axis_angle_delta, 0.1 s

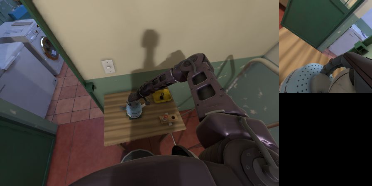R 461 -52 160, 0 0 -100, 23 97 0, 31, tips 11 17 104, 21 59 105, 10 61 105, -8 33 49, -18 33 44. Base. Head -13 56. Camera 121 -18 795, 55 -12 -82, -22 -98 0

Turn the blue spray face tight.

position: 0.1 0.0 -0.1; rotation: 0.02 0.00 -1.00 27.5; gripper: 1.6; thumb: 1.1 4.4 -2.3; index: -0.4 -2.2 -0.8; middle: -0.5 -2.5 -1.1; ring: 0.0 0.0 0.0; little: 0.0 0.1 -0.1
base: 0.0 0.0 0.0
head: 0.1 -0.1
